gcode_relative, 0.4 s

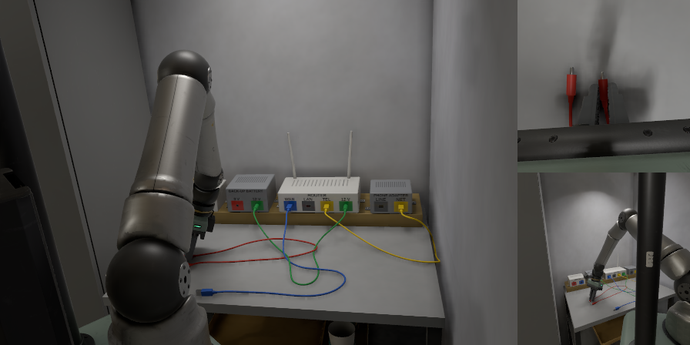R 313 453 17, -30 18 -94, 50 87 1, 10. Base. Camera -162 -590 621, 54 77 -34, 80 -60 -10

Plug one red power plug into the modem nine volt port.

G91 G1 X3.1 Y8.8 Z25.0 A-0.2 B0.1 C-6.4 S0.0
